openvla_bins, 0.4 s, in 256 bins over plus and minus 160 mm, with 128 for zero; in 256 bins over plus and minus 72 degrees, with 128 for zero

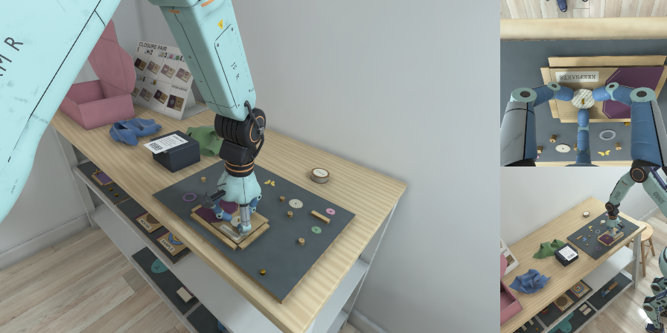R -28 132 639, -4 84 54, -29 -53 80, 32, tips 0 -24 132, 20 11 132, -21 12 132. Base. Camera 483, 3 -84 -54

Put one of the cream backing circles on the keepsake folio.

131 124 127 128 126 127 73 128 117 131 141 135 134 114 136 134 128 128 128
